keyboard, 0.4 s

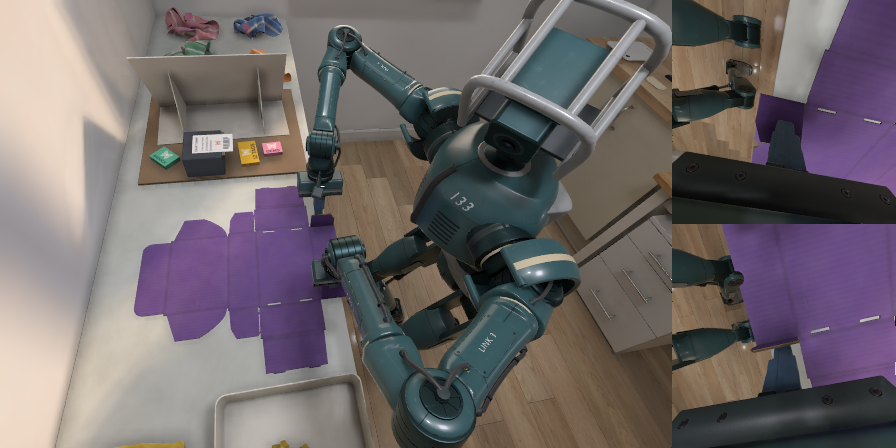R 28 753 575, 3 98 -18, -99 0 -17, 0. L 69 755 366, -2 98 19, -99 1 -17, 0. Base. Camera 815, 8 81 58, 99 -10 0

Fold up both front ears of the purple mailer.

R> d5 f32 s30 k4 l1 L> a5 f31 w30 i4 j1
